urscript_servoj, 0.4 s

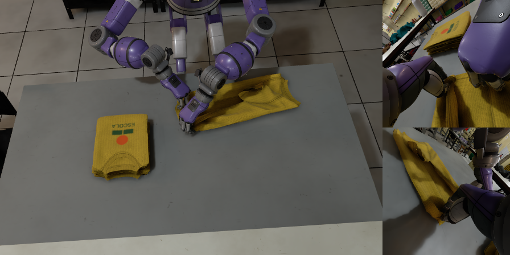R joints 84 45 -49 111 -119 69 -173, 537 -109 18, 1 1 -100, 71 70 2, 4, tips 14 35 125, 21 53 126, 4 55 126, -13 50 121. L joints 111 8 -78 60 77 -54 -7, 651 -90 17, 1 -2 -100, -57 82 -2, 0, tips 16 -44 120, 19 -61 125, 4 -58 124, -12 -56 122. Torso joints 276. Base. Camera 1510 -94 1237, -57 1 -82, 9 99 -6
servoj([1.4576, 0.7910, -0.8564, 1.9447, -2.0779, 1.2072, -3.0116]) # right
rq_move(245) # right
set_thumb([0.014, 0.035, 0.125]) # right
set_index([0.021, 0.053, 0.126]) # right
set_middle([0.004, 0.055, 0.126]) # right
set_ring([-0.013, 0.050, 0.121]) # right
servoj([1.9419, 0.1456, -1.3565, 1.0465, 1.3445, -0.9376, -0.1188]) # left
rq_move(255) # left
set_thumb([0.016, -0.044, 0.120]) # left
set_index([0.019, -0.061, 0.125]) # left
set_middle([0.004, -0.058, 0.124]) # left
set_ring([-0.012, -0.056, 0.122]) # left
set_torso([0.276])
set_base([0.000, 0.000, 0.0000])

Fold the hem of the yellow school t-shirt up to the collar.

servoj([1.4566, 0.7846, -0.8616, 1.9387, -2.0824, 1.2064, -3.0115]) # right
rq_move(255) # right
set_thumb([0.016, 0.058, 0.118]) # right
set_index([0.020, 0.039, 0.122]) # right
set_middle([0.004, 0.046, 0.123]) # right
set_ring([-0.013, 0.047, 0.122]) # right
servoj([1.9401, 0.1539, -1.3564, 1.0562, 1.3426, -0.9396, -0.1173]) # left
set_thumb([0.021, -0.073, 0.103]) # left
set_index([0.020, -0.035, 0.114]) # left
set_middle([0.005, -0.046, 0.119]) # left
set_ring([-0.012, -0.055, 0.122]) # left
set_base([0.000, 0.000, 0.0001])
